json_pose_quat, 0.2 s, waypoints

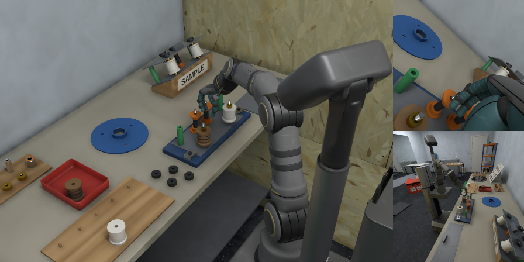R 481 -271 141, 0 0 -100, 97 -23 0, 28, tips 12 19 105, 20 59 105, 5 59 105. Base. Camera -225 753 1012, 47 -64 -61, -81 -58 -2
{"arm": {"position": [0.481, -0.271, 0.141], "rotation": [0.001, 0.785, 0.620, 0.002], "gripper": 0.028, "thumb": [0.012, 0.019, 0.105], "index": [0.020, 0.059, 0.105], "middle": [0.005, 0.059, 0.105]}, "base": [0.000, 0.000, 0.000]}

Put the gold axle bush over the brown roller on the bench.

{"arm": {"position": [0.480, -0.242, 0.133], "rotation": [0.002, 0.767, 0.642, 0.001], "thumb": [0.013, 0.020, 0.105], "index": [0.020, 0.060, 0.105]}}
